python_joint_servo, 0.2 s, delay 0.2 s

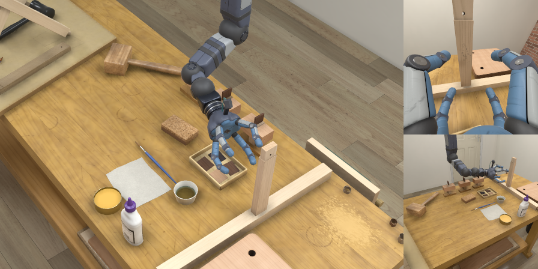R joints -8 -8 90 -67 -7 126, 248 335 179, 24 96 -17, 67 -29 -68, 104, tips 0 -60 146, 60 0 146, 0 60 147, -60 0 146. Torso joints 591. Base. Camera 1019 1047 1322, -46 -53 -71, -77 63 3
arm.servo_j([-0.145, -0.142, 1.566, -1.165, -0.114, 2.199])
arm.gripper.move(0.104)
arm.move_thumb(0.000, -0.060, 0.146)
arm.move_index(0.060, 0.000, 0.146)
arm.move_middle(0.000, 0.060, 0.147)
arm.move_ring(-0.060, 0.000, 0.146)
torso.move(0.591)
base.move(0.000, 0.000, 0.000)

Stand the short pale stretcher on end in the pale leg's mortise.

arm.servo_j([-0.132, -0.147, 1.592, -1.178, -0.122, 2.214])
arm.move_middle(0.000, 0.060, 0.146)
